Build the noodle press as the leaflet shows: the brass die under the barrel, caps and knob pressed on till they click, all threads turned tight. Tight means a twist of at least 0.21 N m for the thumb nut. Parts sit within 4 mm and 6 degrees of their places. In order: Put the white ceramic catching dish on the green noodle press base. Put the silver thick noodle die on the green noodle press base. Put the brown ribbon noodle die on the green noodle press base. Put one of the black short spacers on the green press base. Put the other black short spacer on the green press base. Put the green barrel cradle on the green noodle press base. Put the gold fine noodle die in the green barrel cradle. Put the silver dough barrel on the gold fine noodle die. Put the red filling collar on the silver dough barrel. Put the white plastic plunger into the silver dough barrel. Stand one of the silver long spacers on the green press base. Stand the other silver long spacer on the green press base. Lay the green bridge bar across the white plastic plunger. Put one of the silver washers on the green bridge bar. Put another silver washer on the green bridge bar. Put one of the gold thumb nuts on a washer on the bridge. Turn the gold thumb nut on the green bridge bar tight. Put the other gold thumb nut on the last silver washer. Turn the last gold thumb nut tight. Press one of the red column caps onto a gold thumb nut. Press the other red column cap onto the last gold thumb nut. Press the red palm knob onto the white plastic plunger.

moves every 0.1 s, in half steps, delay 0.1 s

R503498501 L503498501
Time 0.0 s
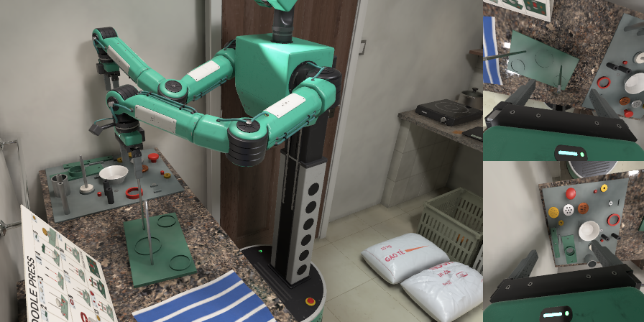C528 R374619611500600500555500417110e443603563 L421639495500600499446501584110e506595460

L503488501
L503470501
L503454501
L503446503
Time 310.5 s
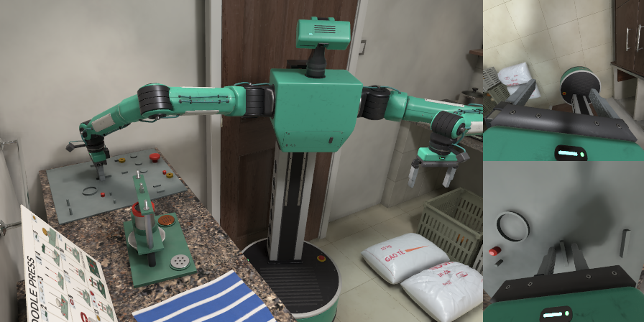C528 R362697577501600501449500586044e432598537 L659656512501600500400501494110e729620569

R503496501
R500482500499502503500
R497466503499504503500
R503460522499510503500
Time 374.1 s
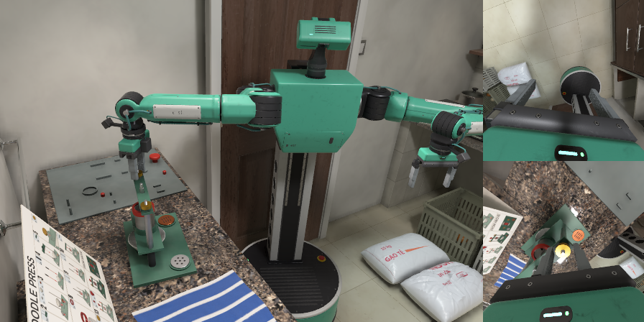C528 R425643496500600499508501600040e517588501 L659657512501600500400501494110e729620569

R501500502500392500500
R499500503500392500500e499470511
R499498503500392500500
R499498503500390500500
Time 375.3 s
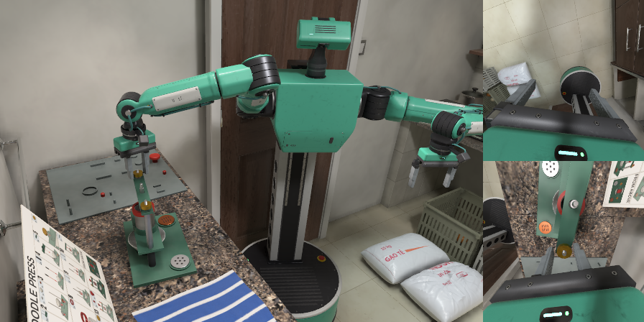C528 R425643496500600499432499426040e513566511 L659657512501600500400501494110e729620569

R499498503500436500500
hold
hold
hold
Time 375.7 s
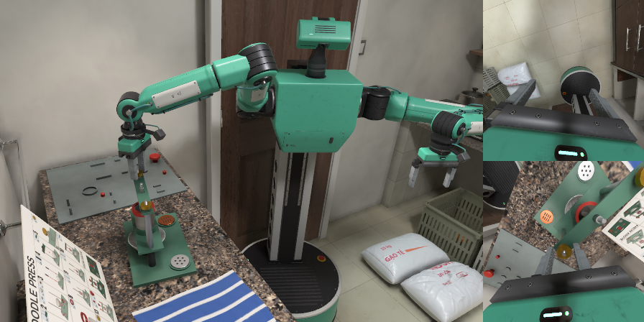C528 R425643496500600499475499403040e511561514 L659656512501600500400501494110e729620569

R497500503500500500460
R493500504500508500500
R493498504500546500500
R495498504500586500500
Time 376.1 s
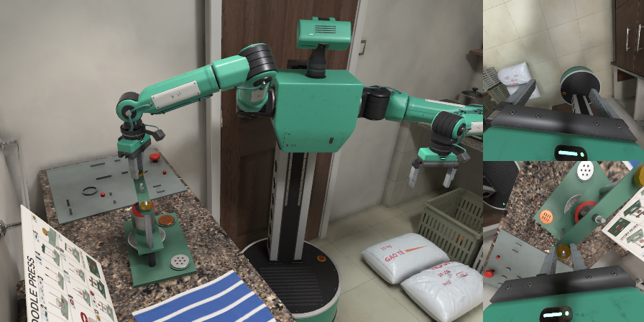C528 R425643496500600499473499404027e511561514 L659657512501600500400501494110e729620569

R495498504500604500500
R495498504500608500500
R495498506500608500500
R495498506500608500500
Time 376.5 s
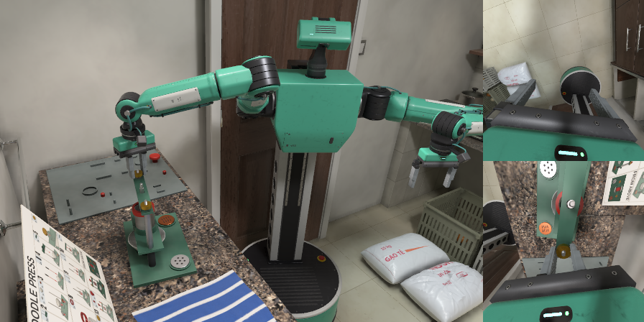C528 R424643495500600499417500444027e513569509 L659657512501600500400501494110e729620569

R495498506500608500500
R495498506500610500500
R495498506500610500500
R495498506500608500500
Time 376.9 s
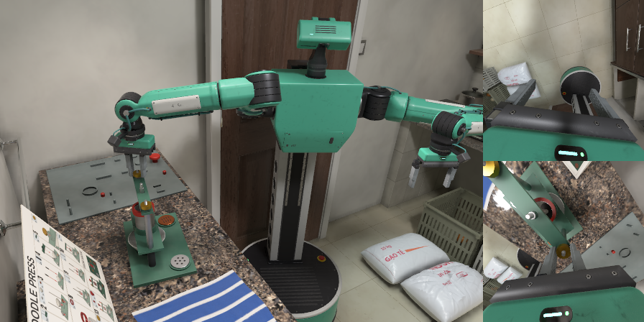C528 R424643495500600499402500522027e515577505 L659657512501600500400501494110e729620569

R495498506500608500500
R495498506500604500500
R495498506500578500500
R495498506500552500500
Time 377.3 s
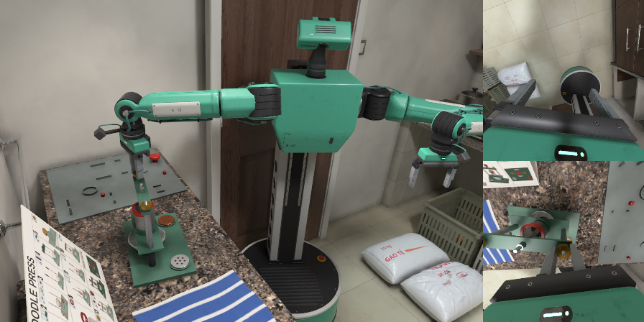C528 R424643495500600499447501585027e516584502 L659657512501600500400501494110e729620569

R495498506500540500500e499506498
R497498505500538500500
R497498505500536500500
R497496505500542500500
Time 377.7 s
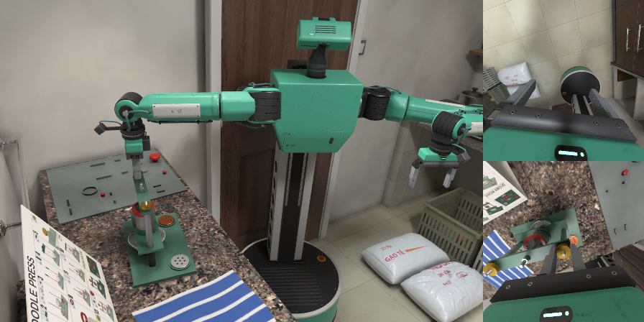C528 R424643495500600499479501598027e516586502 L659657512501600500400501494110e729620569

R497496505500566500500
R497496505500594500500
R497496505498606501500
R495496506498608501500
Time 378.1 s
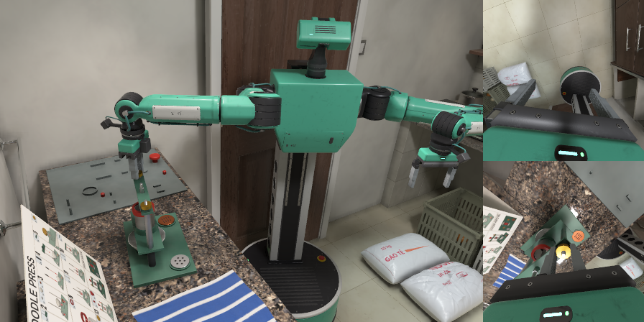C528 R424643496500600500527500596027e516590500 L659657512501600500400501494110e729620569

R495496504498610501500
R495496504498608501500
R495496504498608501500
R495496504498604501500
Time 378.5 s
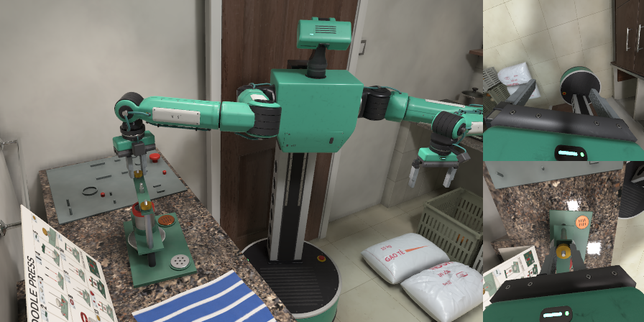C528 R424644496500600500588500547027e516596499 L659657512501600500400501494110e729620569

R495496504498578501500
R495496504498552501500
R495496504498540501500
R495496504498538501500
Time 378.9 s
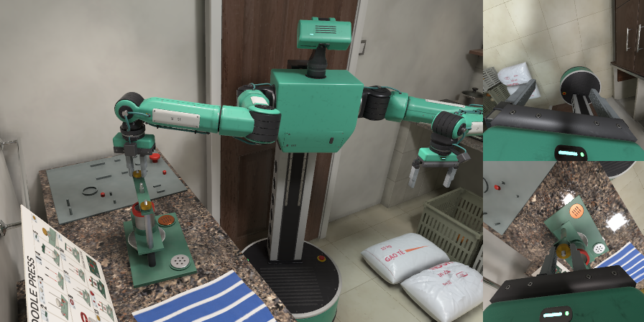C528 R425644496500600500599500490027e516599498 L659657512501600500400501494110e729620569

R495496504498536501500e498498501
R495496504498540501500
R495496504498566501500
R495496504498594501500
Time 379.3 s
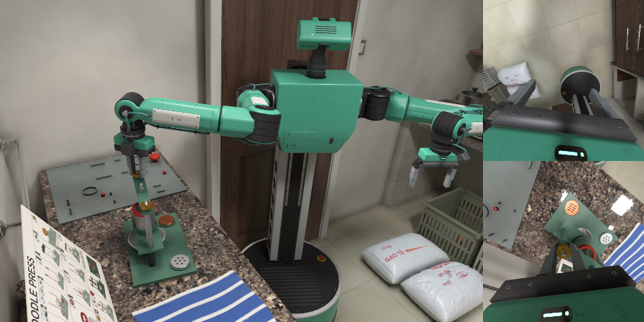C528 R425644496500600499593500462027e516600498 L659657512501600500400501494110e729620569

R493496504500606500500
R493496504500602500500
R493496504498564501500
hold
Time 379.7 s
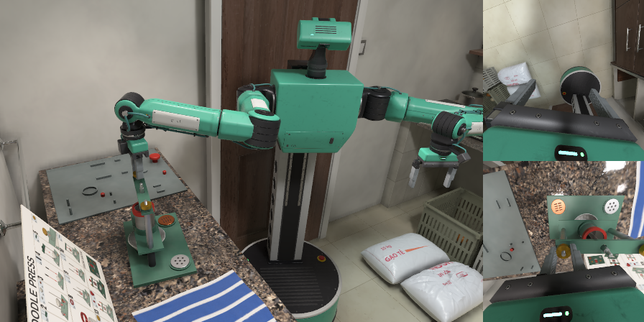C528 R425644496500600500544499410027e515603498 L659657512501600500400501494110e729620569

R493496504499506503500
hold
hold
R497500503500500500500
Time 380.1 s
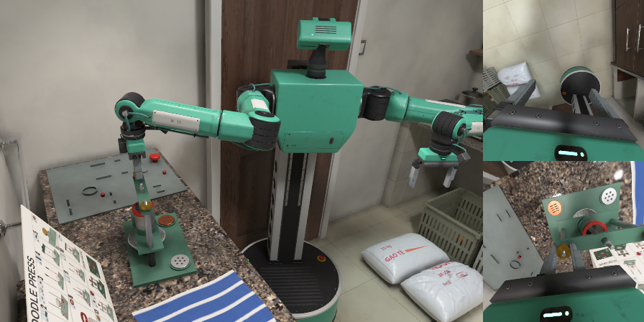C528 R425644496500600500535499406027e515604498 L659657512501600500400501494110e729620569

hold
hold
hold
R499500503
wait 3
R497500503500492500513
